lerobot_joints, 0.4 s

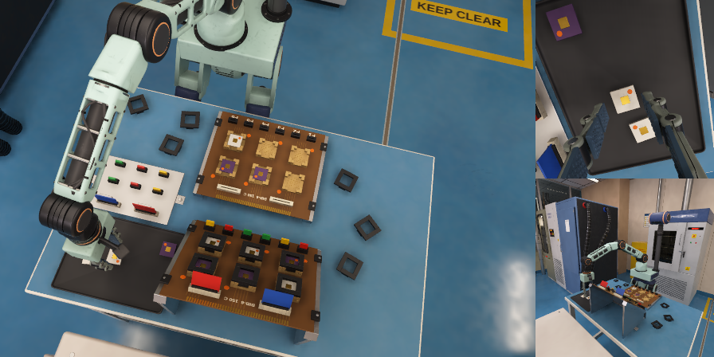R joints 11 58 5 55 -4 67 -96, 681 -95 900, 0 1 -100, 100 0 0, 49. Torso joints 354. Base. Camera 853 250 1918, -40 -2 -91, -22 97 7
{"j1.pos": 10.7, "j2.pos": 58.4, "j3.pos": 4.9, "j4.pos": 55.3, "j5.pos": -4.2, "j6.pos": 66.6, "j7.pos": -96.5, "grip.pos": 36, "t1.pos": 354.2, "forward.pos": 0.0, "left.pos": 0.0, "turn_left.pos": 0.0}

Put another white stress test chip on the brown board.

{"j1.pos": 10.6, "j2.pos": 58.1, "j3.pos": 4.9, "j4.pos": 56.3, "j5.pos": -4.3, "j6.pos": 65.3, "j7.pos": -96.3, "grip.pos": 36, "t1.pos": 354.2, "forward.pos": -0.2, "left.pos": 0.3, "turn_left.pos": 0.0}
